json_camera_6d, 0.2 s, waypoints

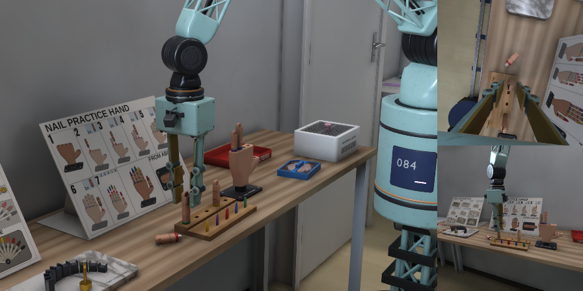R -78 120 1492, 0 96 28, -85 -15 51, 38. Camera 623, 0 -96 -28
{"arm": {"position": [-0.078, 0.120, 1.492], "rotation": [-0.533, 0.234, -0.813, -0.846, -0.149, 0.512], "gripper": 0.038}}

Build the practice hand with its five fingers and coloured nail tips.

{"arm": {"position": [-0.077, 0.120, 1.492], "rotation": [-0.533, 0.233, -0.813, -0.846, -0.149, 0.512], "gripper": 0.000}}
